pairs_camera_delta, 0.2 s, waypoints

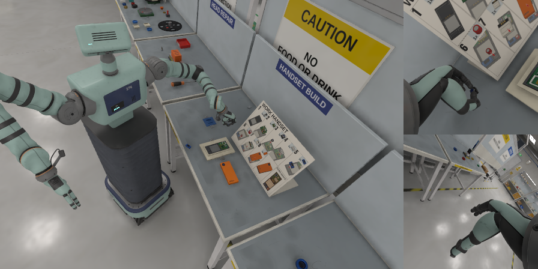R -500 236 849, -8 65 75, 74 55 -40, 81, tips 13 -10 103, 18 89 104, 3 90 105. L 164 -57 1365, -7 67 74, -98 8 -17, 4, tips 14 -26 91, 15 -49 92, 5 -36 57. Base. Camera 1041, 8 -65 -75

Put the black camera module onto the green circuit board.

R: position x=+0 y=+0 z=+0 rotation rx=+0.0 ry=+0.1 rz=-0.1 | L: position x=-20 y=+43 z=-34 rotation rx=+0.2 ry=-4.7 rz=-5.2 grip=-4 thumb thumb_x=+0 thumb_y=-3 thumb_z=-1 index index_x=+0 index_y=+3 index_z=-1 middle middle_x=+0 middle_y=+0 middle_z=+0 | base forward=+0 left=+0 turn_left=+0.0
